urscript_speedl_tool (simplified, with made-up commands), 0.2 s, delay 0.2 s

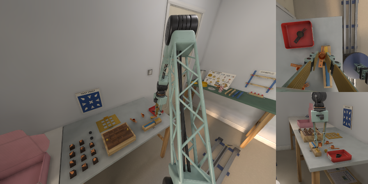R 215 696 768, -1 100 0, 37 1 -93, 30. Camera 801, 0 48 88, 100 0 0

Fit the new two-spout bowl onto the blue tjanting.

speedl(in_tool([0.006, 0.004, 0.027, 0.01, -0.03, -0.20]), a=5)
rq_move(220)
